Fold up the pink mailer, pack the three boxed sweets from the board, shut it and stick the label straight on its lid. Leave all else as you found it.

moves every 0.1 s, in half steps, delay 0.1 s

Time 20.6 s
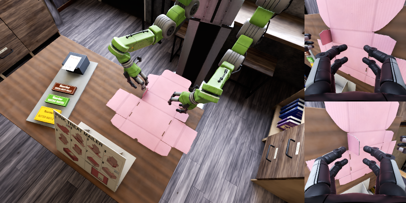C563 R486693379538589476576455454041t518471647i518528647m482528647r482472647e519647444 L535693348461589523576546454039t518528646i518473647m482473647r482528647e604657394

hold
R501498502
hold
R506496495499500503500 L508500498
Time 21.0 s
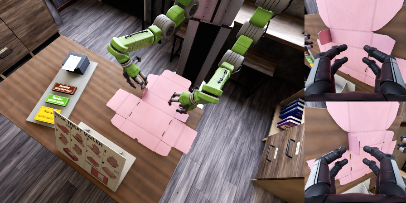C563 R485693378539589476576455454041t518471647i518528647m482528647r482472647e519647444 L535693348461589524576545454039t518528646i518473647m482473647r482528647e604656393

R520494454500494513500 L529510474
R537496412502488526500 L550520448
R545510393504484534500 L564528436
R545534402503484537500 L565536443
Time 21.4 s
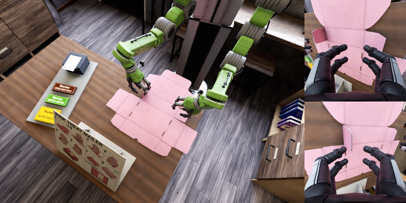C563 R490693367529593479584465458041t518471647i518528647m482528647r482472647e519647440 L542696341461589524576546454039t518528646i518473647m482473647r482528647e606656391

R531570437500484536500 L555550472
R514594475499484534500 L542562504
R504578498498490523500 L526554516
R500546504 L509534509
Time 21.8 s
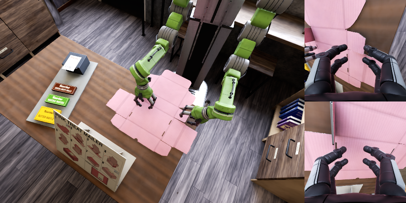C563 R494708355509598483594486468041t518471647i518528647m482528647r482472647e524655434 L552707336461589524576546454039t518528646i518473647m482473647r482528647e611659389

R500528504 L501526502
R501528502 L500526500
R502528499
R503526501 L501504502
